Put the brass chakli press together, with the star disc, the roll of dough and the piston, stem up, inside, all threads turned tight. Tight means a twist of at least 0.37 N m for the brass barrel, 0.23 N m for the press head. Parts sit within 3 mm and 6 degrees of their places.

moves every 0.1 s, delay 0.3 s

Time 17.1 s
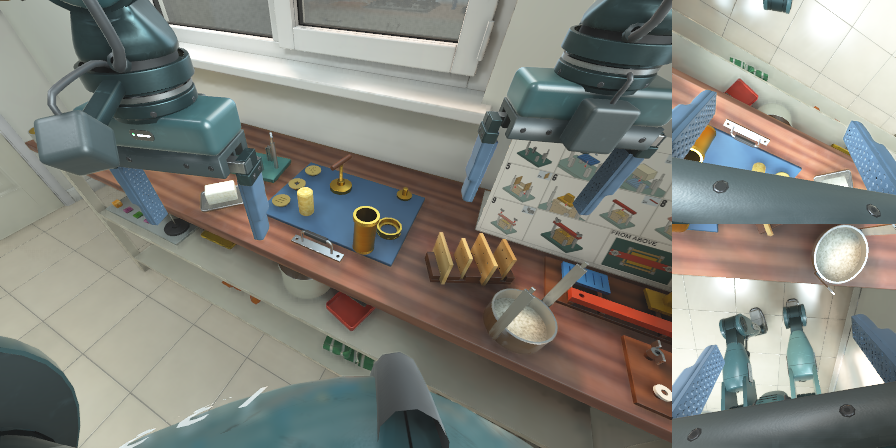C545 R554556310500600500599500483110e615513268 L467558304501600500401501517110e397495279

hold
B501501500
B503505500
B507509499
B511514498
B515519498
B518523498
B520527498
B523530497
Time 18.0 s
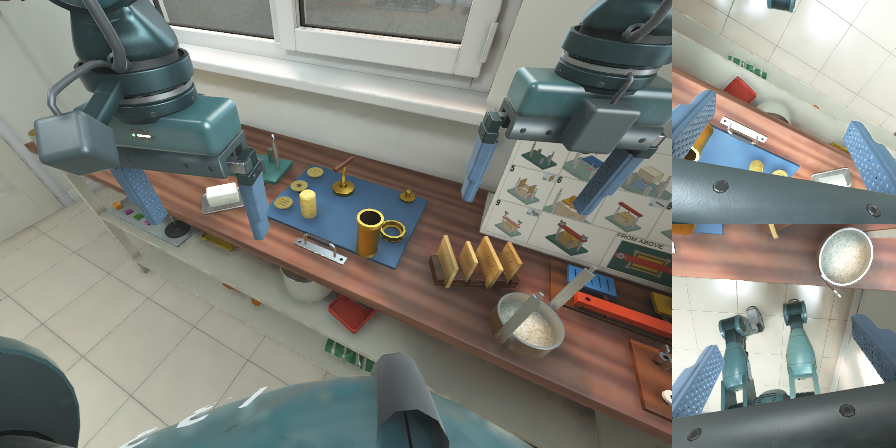C545 R554556310500600500599500483110e614513269 L467558304501600500401501517110e396495280

B525533496
B527535496
B528537497
B529538497
B530539496
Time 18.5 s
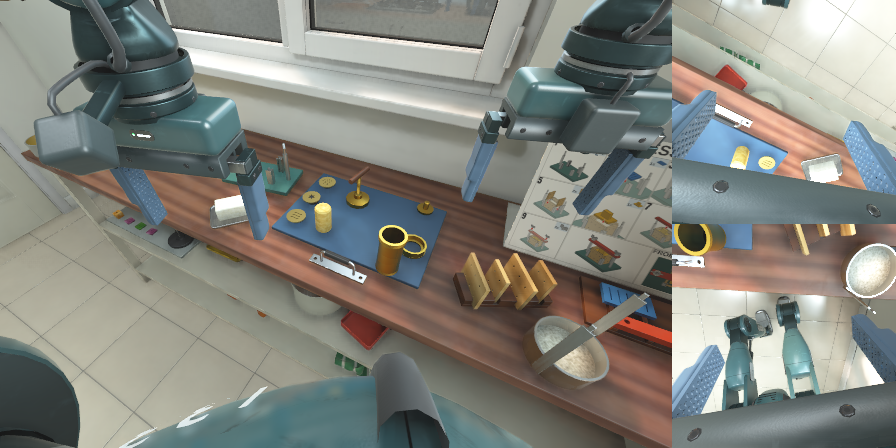C545 R554556310500600500599500483110e614513270 L467558304501600500401501517110e395495280

B530539496
B530539496
B529537496
B528535496
B526533497
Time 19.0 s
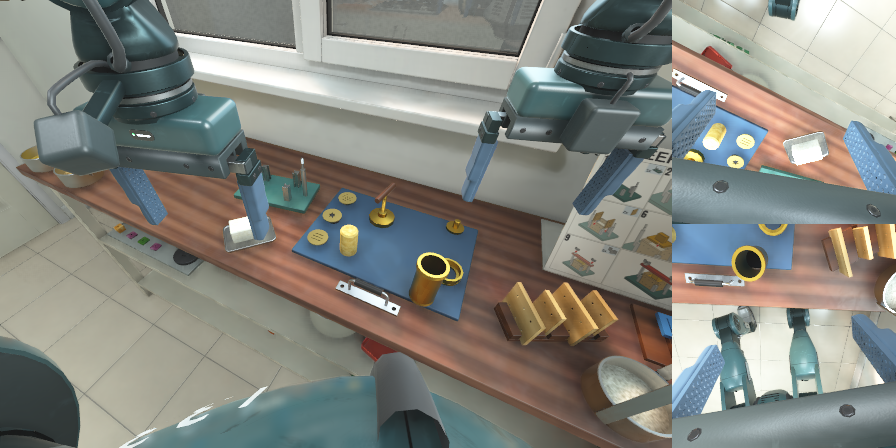C545 R554556310500600500599500483110e614513270 L467558304501600500401501517110e395495280

B523531497
B520528497
B518524498
B515519498
B512514499
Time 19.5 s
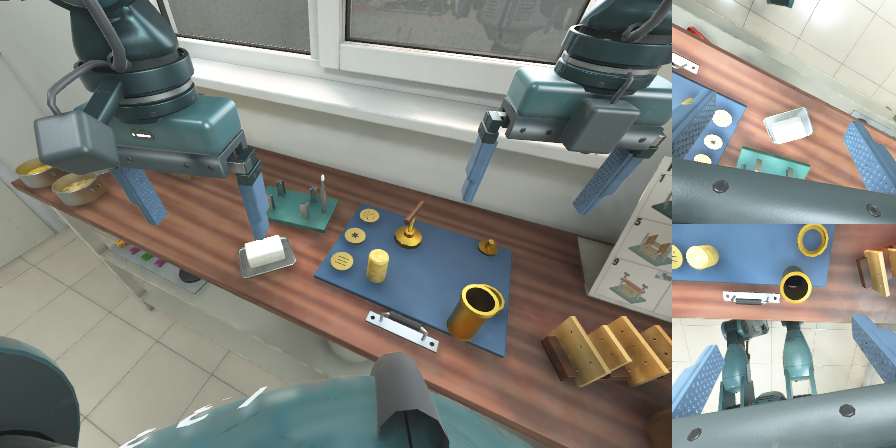C545 R554556310500600500599500483110e614513269 L467558304501600500401501517110e396495280

B508510499
B504506499
hold
hold
hold
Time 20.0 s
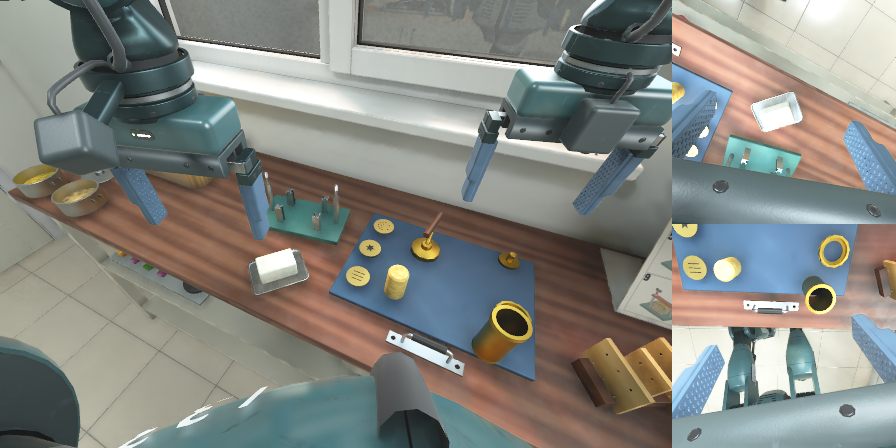C545 R554556310500600500599500483110e615513268 L467558304501600500401501517110e397495279

hold
hold
hold
L500500500500499500500
L498500502500497499500
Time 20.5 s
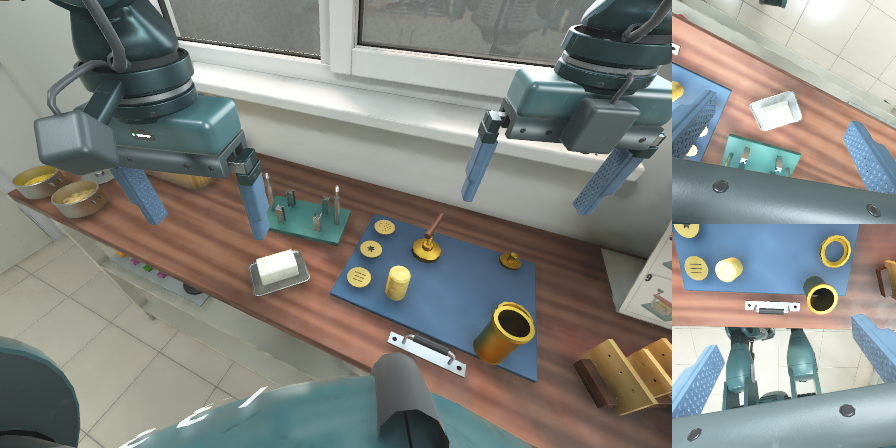C545 R554556310500600500599500483110e615513268 L467558304501600500401501517110e397495278

L496499504500495498500
L494498506500492496500e492502491
L492498507501488495500e489502486
L490498508500485494500e487504484
L488498509500483493500e484509484
L487498511500481491500e482511482
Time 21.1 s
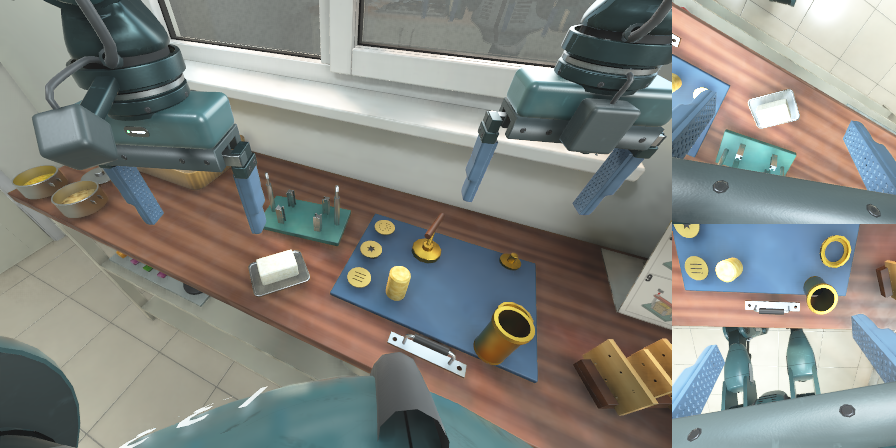C545 R554556310500600500599500483110e615513268 L466558306505600500400505508110e394496275

L486499512499479489500e481514481
L486500512498478487500e480517480
L486501512497477486500e480521480
L488501512496477485500e479524481
L490502511495477483500e482527484
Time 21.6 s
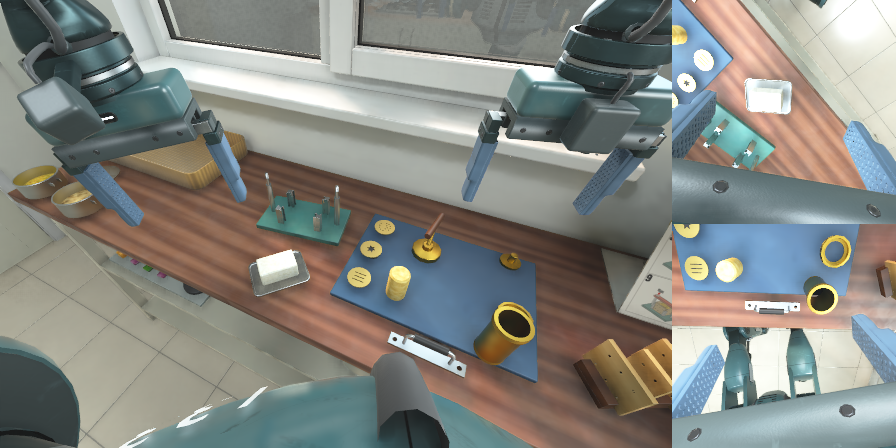C545 R554556310500600500599500483110e615513268 L459557311520598504406521475110e384502266

L493504512494477482500e482530486
L496506512493478481500e484533489
L499507511491480481500e487535493
L504508510489482480500
L509509510488484481500e492537503
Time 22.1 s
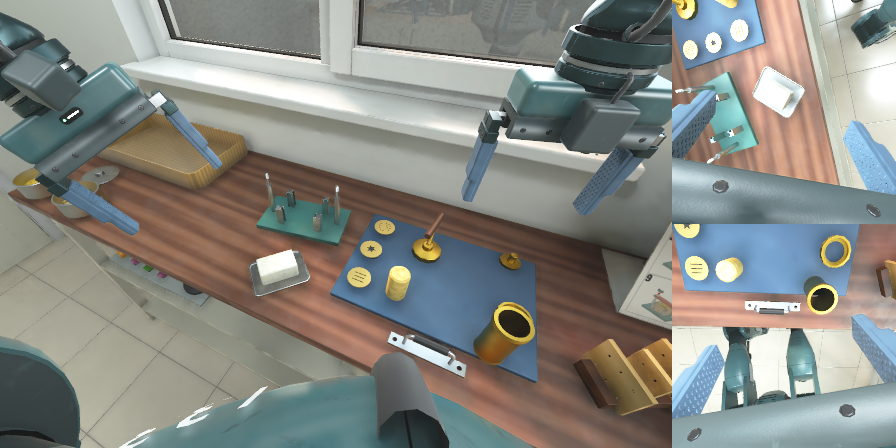C545 R554556310500600500599500483110e615513268 L453559318546588509434541437110e375517258

L514509510488486482500e495534507
L518510509487488482500e497534510
L522509507487491483500e500532514
L526508506486493485500e503531516
Re500500500 L528508504486495487500e505526520
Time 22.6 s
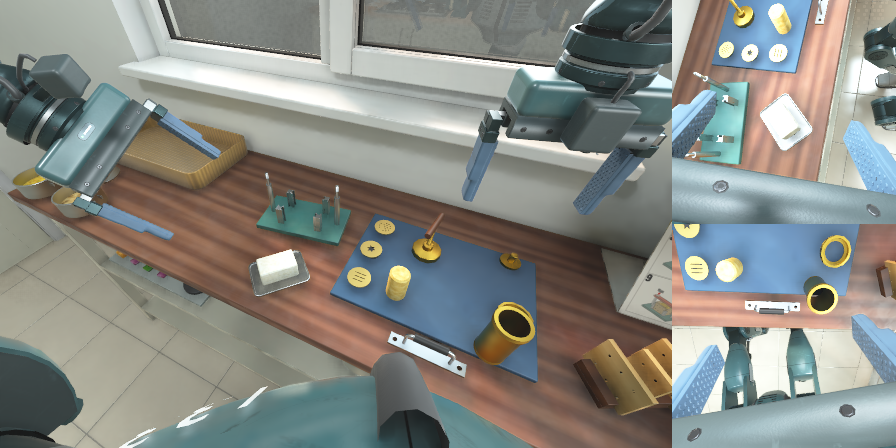C545 R554556310500600500599500483110e615513268 L457563323571569511472542414110e371536259

L530507503486496489500e506522521
L531505501487498490500e508519522
L530506499488499492500e509513522
L528505498489500494500e509511520
L526504498490500496500e509507520
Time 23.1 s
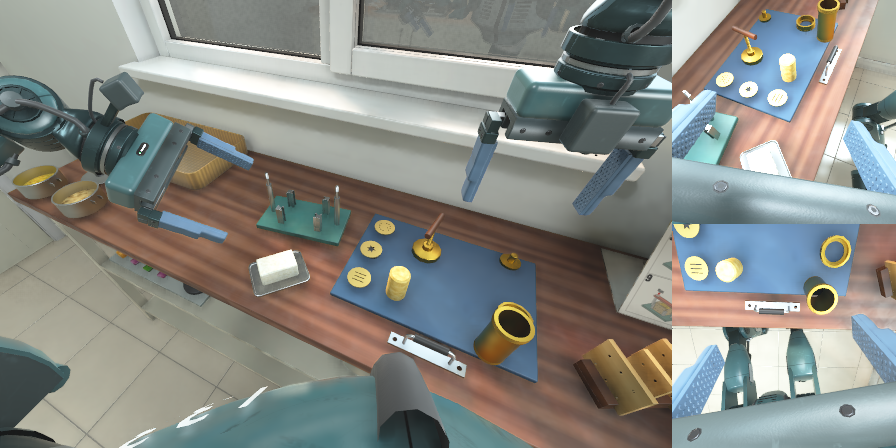C545 R554556310500600500599500483110e615513268 L471567325585552504490524403110e374549270

L523505497491500497500e510507518
L520504497493500498500e508504515
L517503496494501498500e508503513
L513502497495501499500e505500510
L509502498496500500500
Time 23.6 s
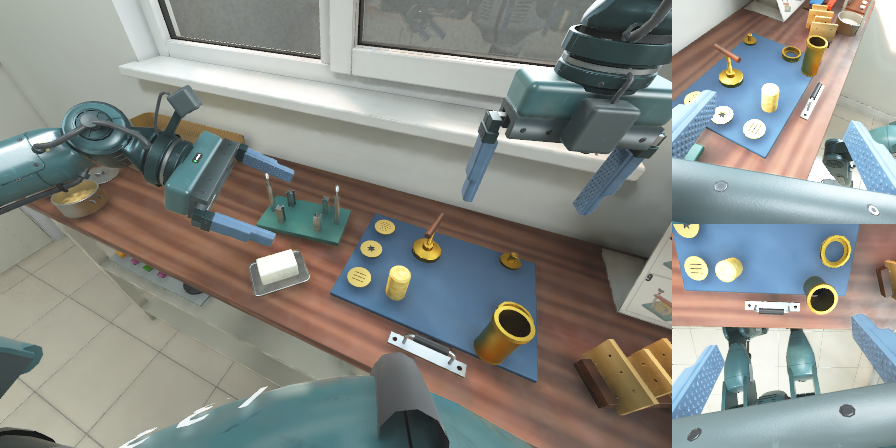C545 R554556310500600500599500483110e615513268 L485570325590544496492507401110e378553280

L505501499498500500500
L503500499
hold
hold
R497506504500502500460 L499501499500500500468
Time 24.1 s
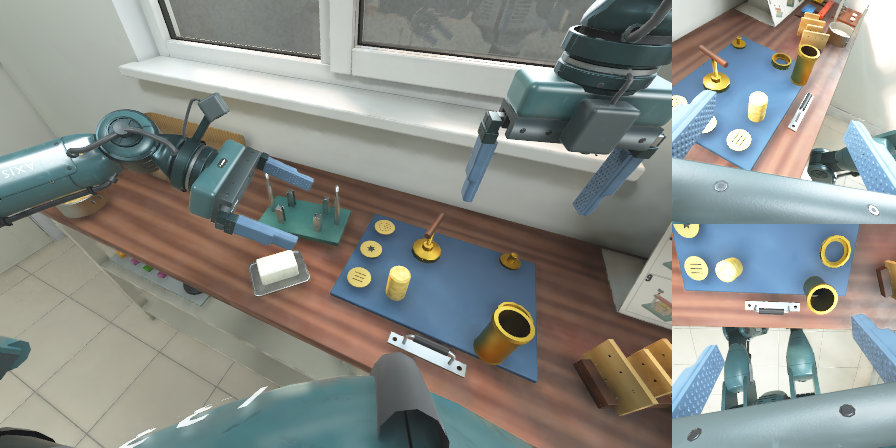C545 R554556310500600500599500483110e615513268 L490571323590542492491500400110e380554283

R494513509500505500460
R488525517500509500460
R482535523500512500466
R478544529500515500500
R476548532500517500500e475514529
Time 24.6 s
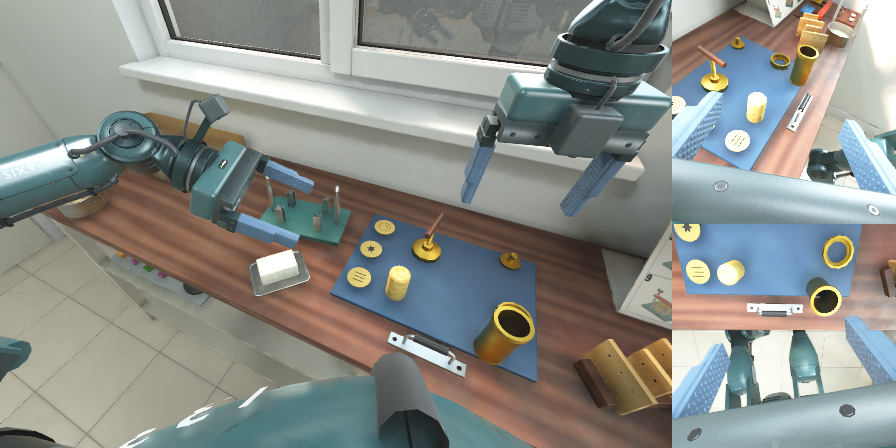C545 R552559313500600500598500478090e613515272 L490571323590542492491500400091e380554283

R476550533501517500500e472516529
R476550533501517500500e470518528
R476550533501518500500
R476549534501518500500
R475550534501517500500
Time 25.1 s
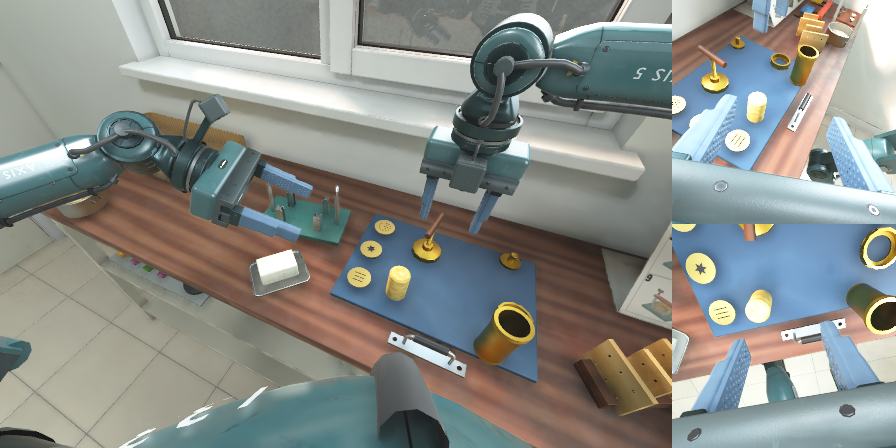C545 R540583328501600500588499452061e600523287 L490571323590542492491500400078e380554283

R475549534501517500500
R477546531501516500500
R480541528501515500500
R485530521501511500500
R491518514501507500500
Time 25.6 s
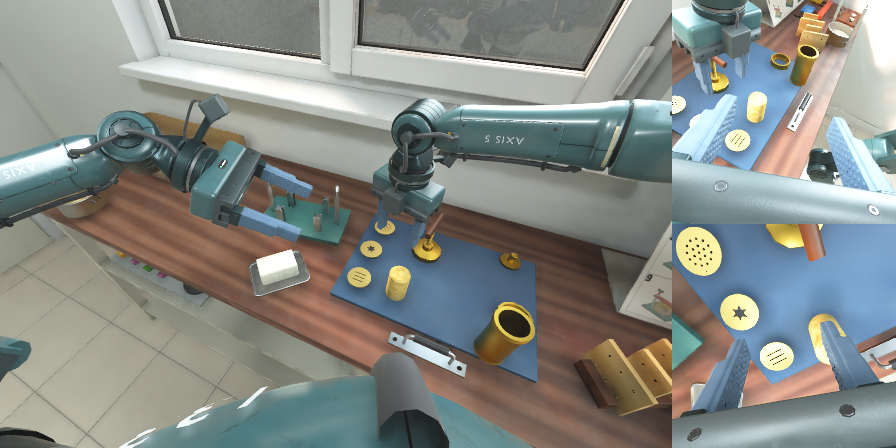C545 R527609345501600499568499427061e580538298 L490571323590542492491500400078e380554283

R496508507
hold
hold
hold
hold
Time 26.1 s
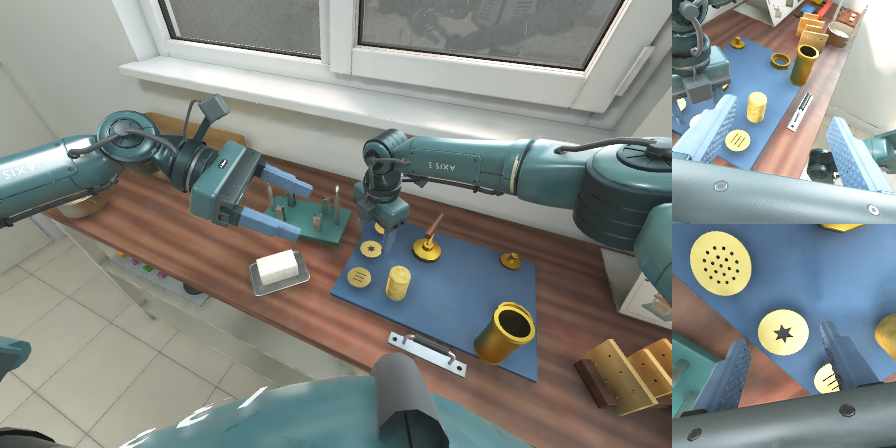C545 R521620353500600500557499418061e571545300 L490571323590542492491500400078e380554283

hold
R497510499
R495519498500500501500
R496519498
R499512500
R500505500
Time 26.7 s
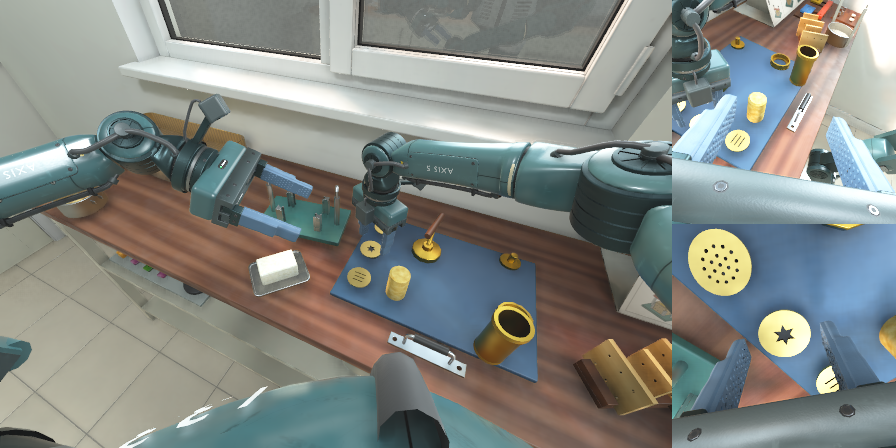C545 R520624352500600500558500418061e570547300 L490571323590542492491500400078e380554283

hold
hold
R500500500500500500478
hold
hold
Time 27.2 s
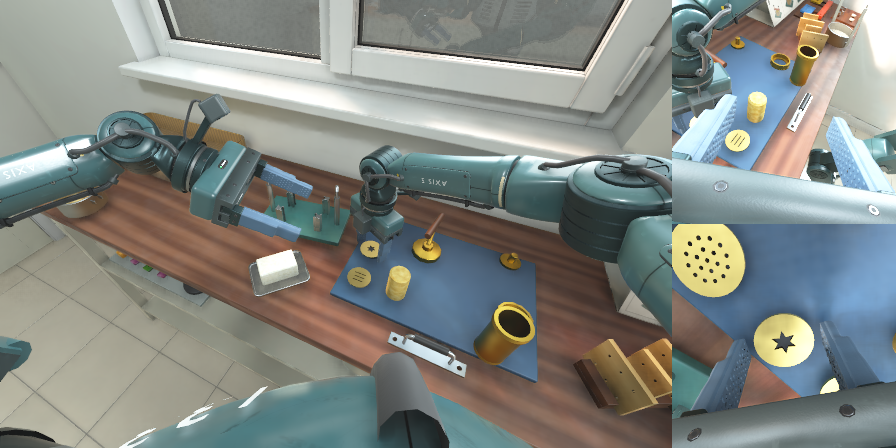C545 R519627352500600500558500418061e570549300 L490571323590542492491500400078e380554283

hold
hold
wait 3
R500497500
R501493500
R503481499500501500500
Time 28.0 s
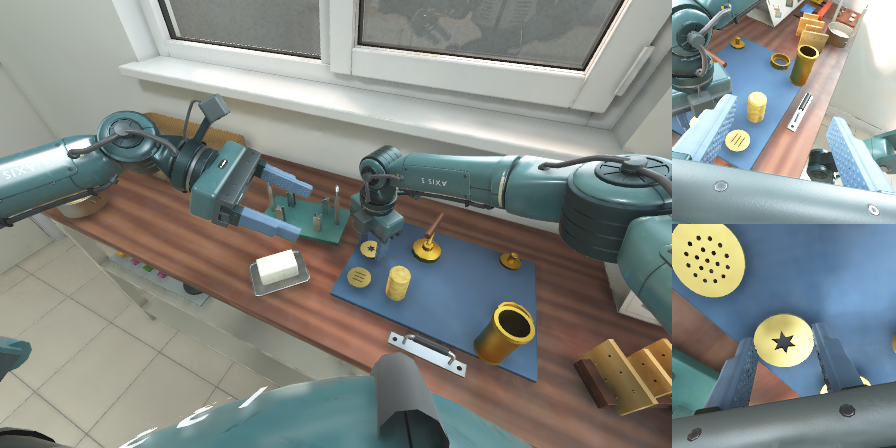C545 R519627352500600500558500418047e570549300 L490571323590542492491500400078e380554283

R506469496500502500500
R516459489500503500500
R528458482500504500500
R540464475500505500500e548470483
R546473470499505500500e551474477
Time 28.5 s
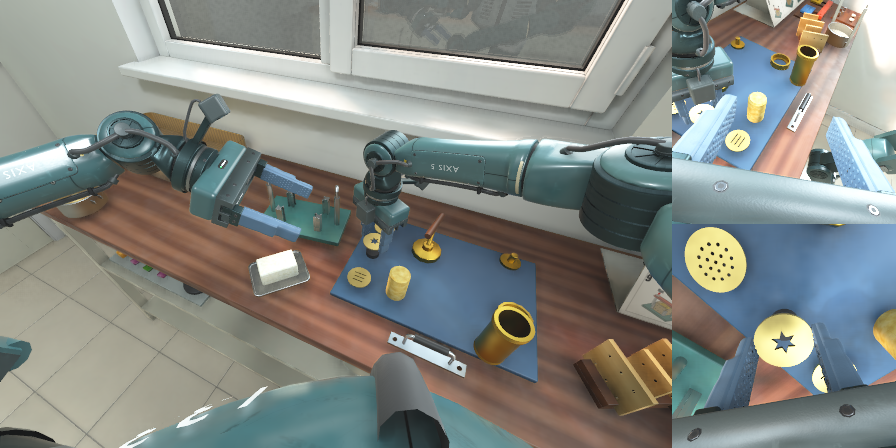C545 R523615350500600500556500417047e576542299 L490571323590542492491500400078e380554283

R550481467499505500500
R551488466499505500500
R552493466499506500500
R552497466499505500500
R552502466499505500500
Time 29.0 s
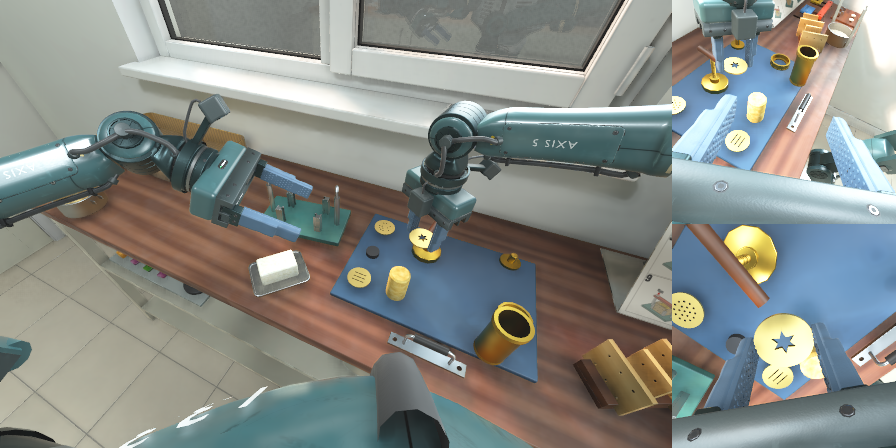C545 R546602336500600501548501412047e602530287 L490571323590542492491500400078e380554283

R551508466499505500500
R548518468499506500500e532506458
R543528472500506500500
R532537479500504499500
R520541486499503499500
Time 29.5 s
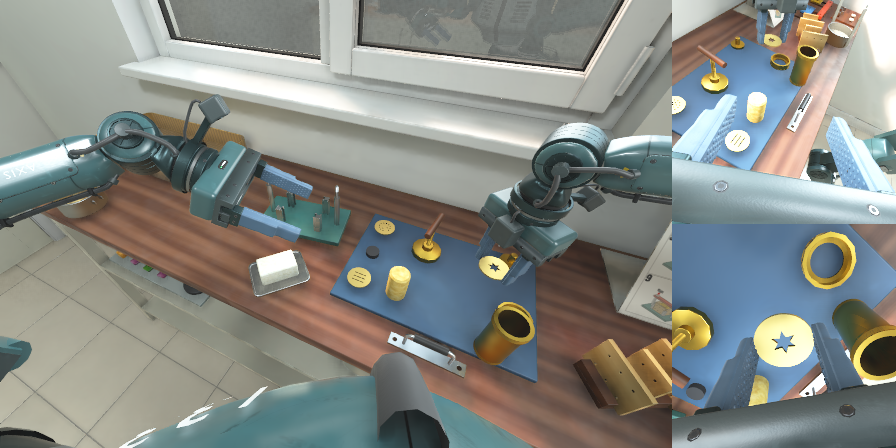C545 R573604319500600501539501408047e624532265 L490571323590542492491500400078e380554283

R510534493
R504522498500501500500
R501510500
hold
hold
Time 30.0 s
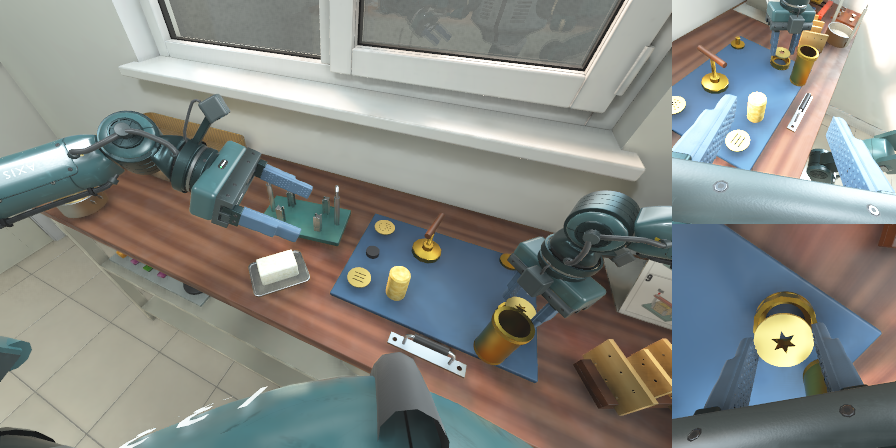C545 R583621313500600500535500406047e628539259 L490571323590542492491500400078e380554283

hold
R499502499
R499504499
R499506499
R500506500
R500504500
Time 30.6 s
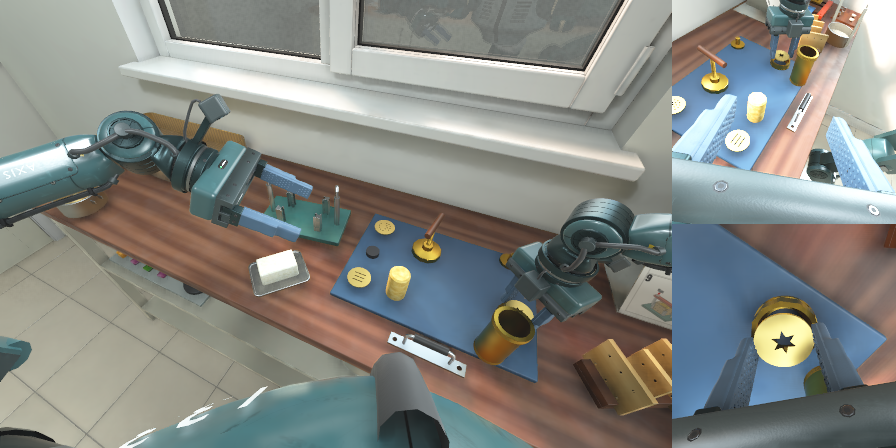C545 R583623313500600500534500406047e628539259 L490571323590542492491500400078e380554283

hold
R500500500
hold
R500500500500500500510
R500500500500500500507
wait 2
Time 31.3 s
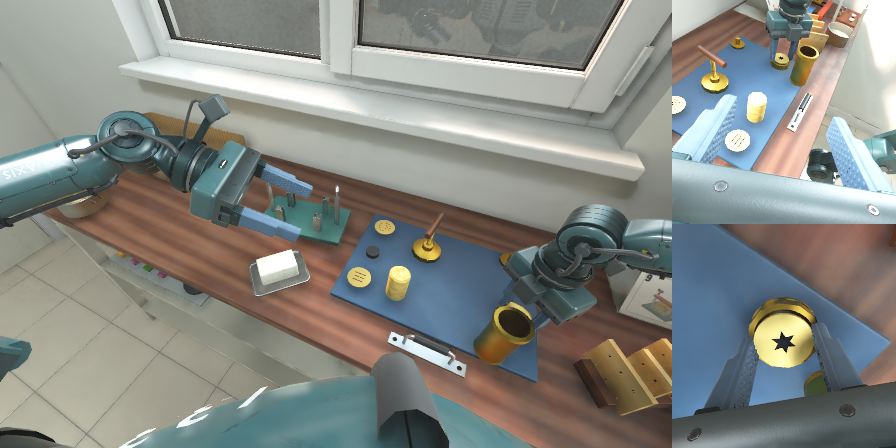C545 R583625313500600500534500406047e628540259 L490571323590542492491500400078e380554283

hold
hold
R500497500
R500493500
R499481501
R496467501
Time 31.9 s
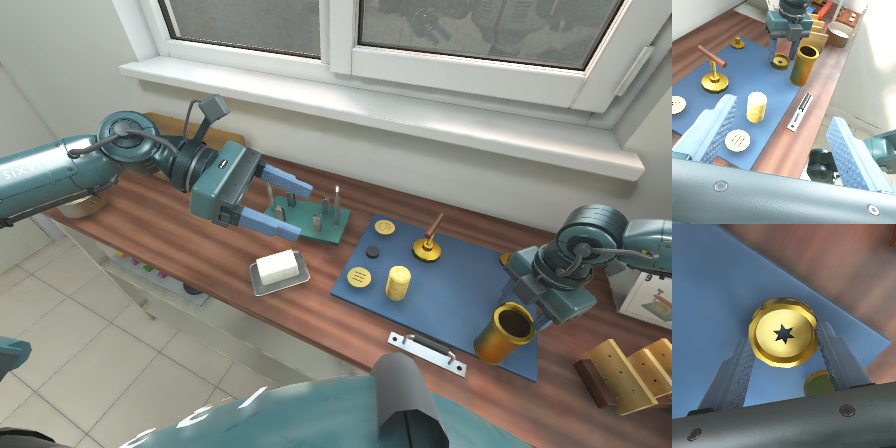C545 R583624313500600500534500406054e628540259 L490571323590542492491500400078e380554283

R488454504e498480500
R479448506500500500497e493477508
R465453511e485478521 L500500500
R453465514499500500500e476480533
R444480516
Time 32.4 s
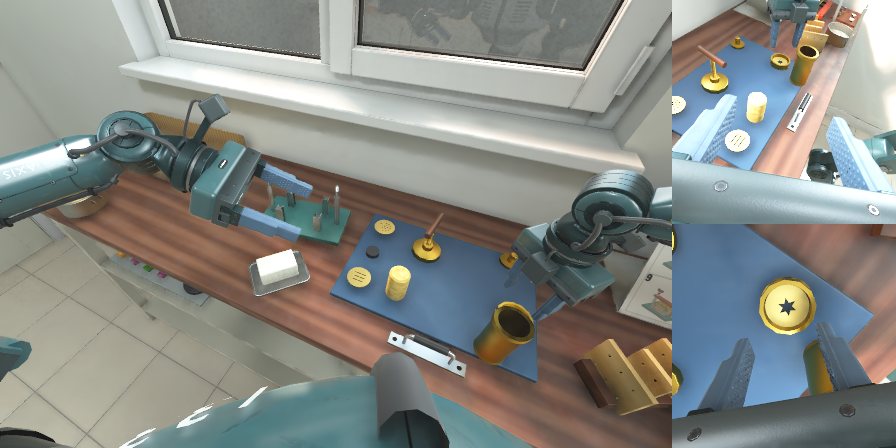C545 R578606314500600501535501406051e627533259 L490571323590542492491500400078e380554283

R439491518
R439503517
R440510517
R447519515e457507535
R457525513e463509527
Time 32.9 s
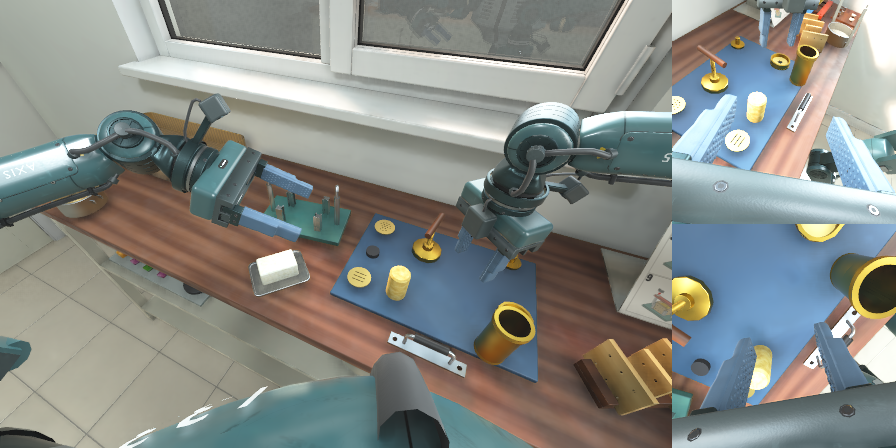C545 R550596322500600499535499406051e610526279 L490571323590542492491500400078e380554283

R474525508
R489520503501500500500
R498511501
hold
hold
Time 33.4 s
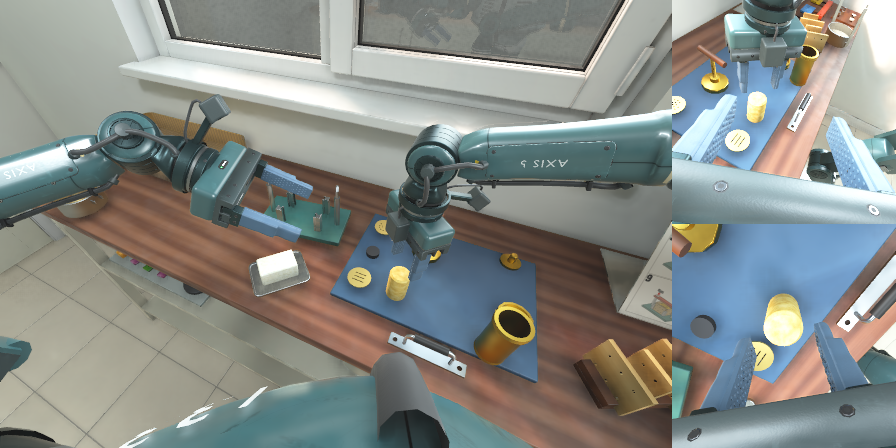C545 R531607326500600499534499406051e594531292 L490572323590542492491500400078e380554283

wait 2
R500506499
R499513499
R499526498
R500534499
R500532499
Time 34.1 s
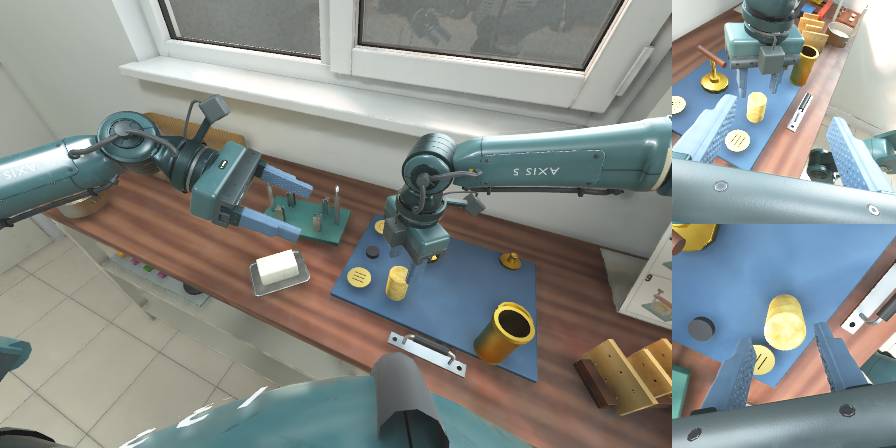C545 R531610326500600500534500406051e594533292 L490571323590542492491500400078e380554283

R500522500
R500510500
R500503500
hold
R500500500500500500497
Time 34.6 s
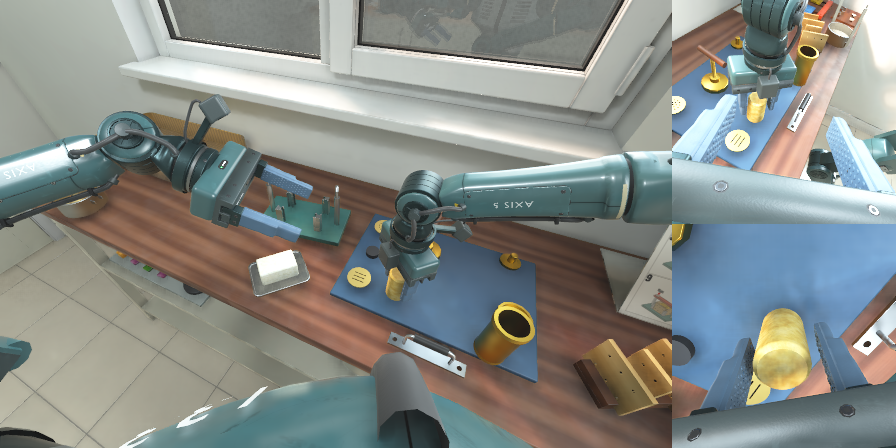C545 R530623326500600500534500406051e592540294 L490571323590542492491500400078e380554283

R500500500500500500496
hold
R500500500500500500497
hold
R500500500500500500497
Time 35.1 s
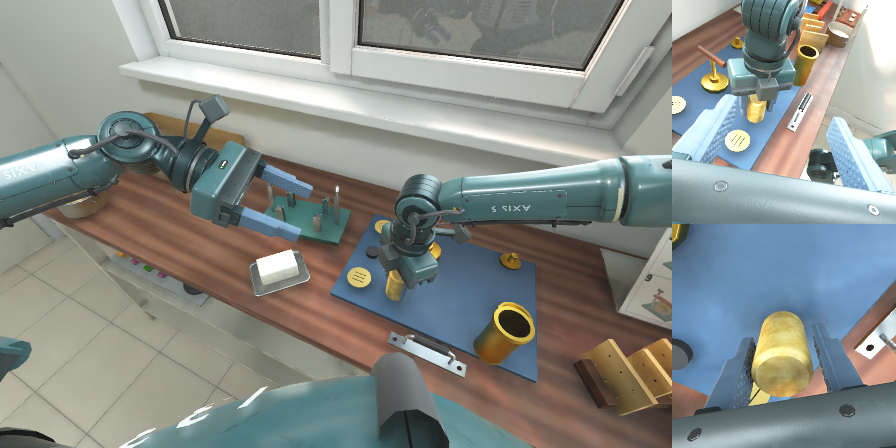C545 R530624326500600500534500406047e592540294 L490571323590542492491500400078e380554283

hold
R500500500500500500497
hold
hold
R500500500500500500497
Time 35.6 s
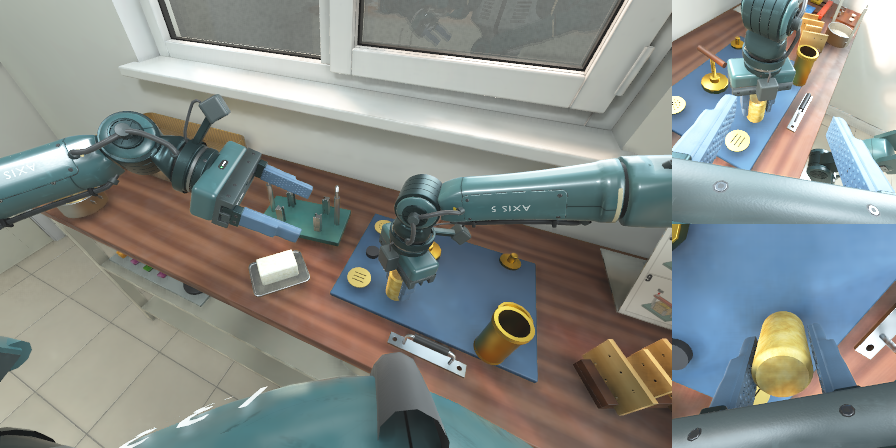C545 R530624326500600500534500406039e592540294 L490571323590542492491500400078e380554283

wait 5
R500497500500500500497
R501493500500500500496
R508484498500500500509
R518475495500500500497
R533469492
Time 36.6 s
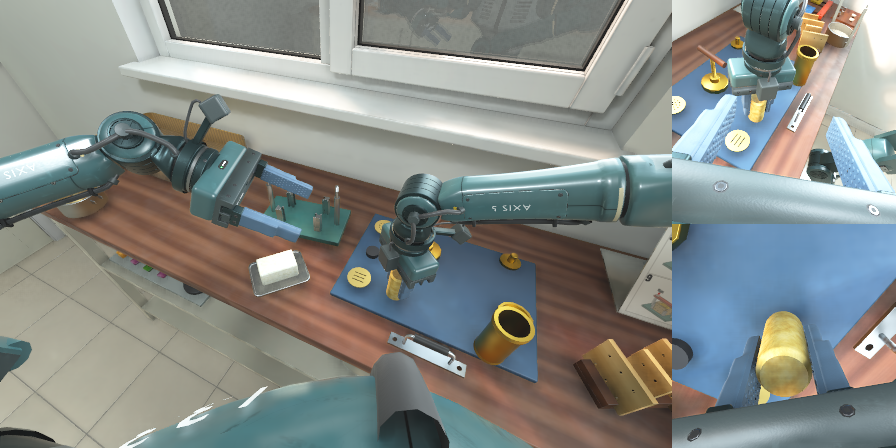C545 R530622326500600500534500406034e593539293 L490571323590542492491500400078e380554283

R544468489500500501500
R550470486e543482464
R552473485e539485462
R554477485e537490459
R555482485e535496456
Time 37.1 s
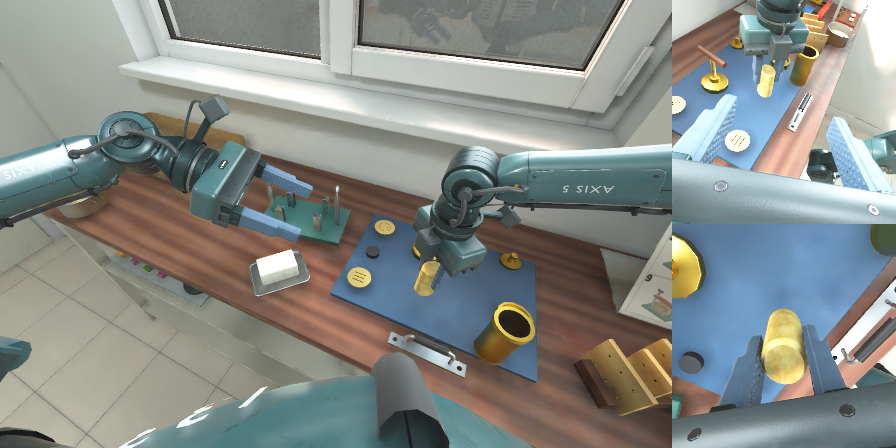C545 R548608322499600501534501406032e609531282 L490571323590542492491500400078e380554283

R555495485e531503457
R553509485e526509460
R540526489
R524536494
R510532498
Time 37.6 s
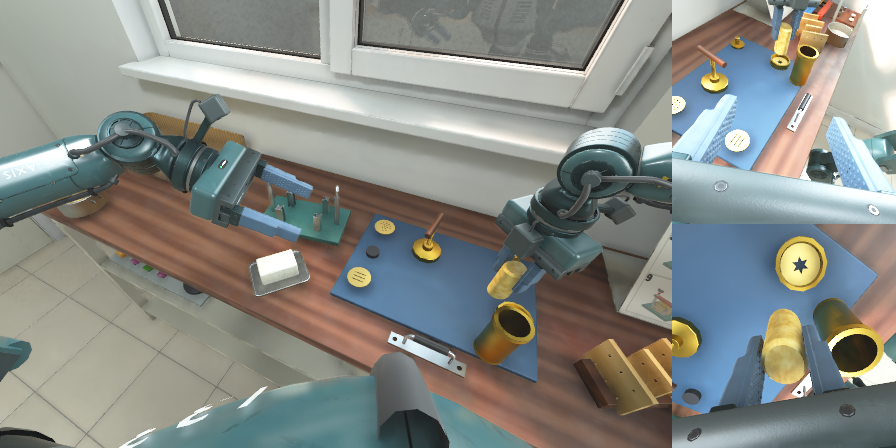C545 R577602314499600500534501406032e627530260 L490571323590542492491500400078e380554283

R504522499
R500510500
hold
R500500500
hold
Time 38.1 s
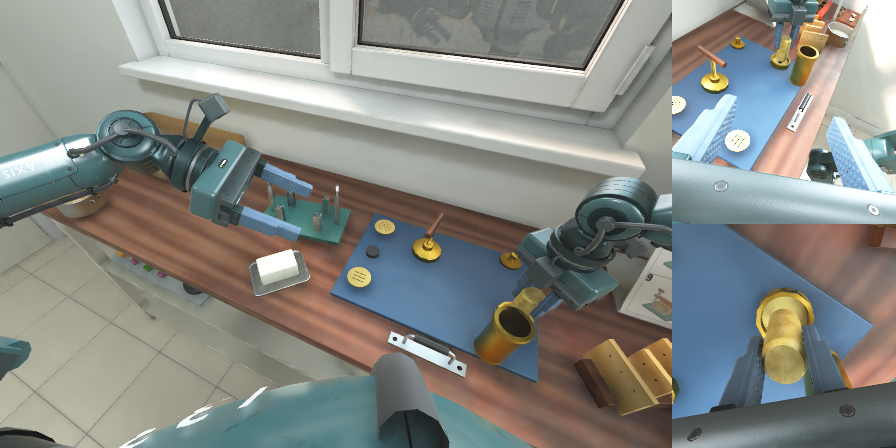C545 R583615313500600500534500406032e629536257 L490571323590542492491500400078e380554283

hold
hold
R501502500
R502505500
R502507500
R501507500
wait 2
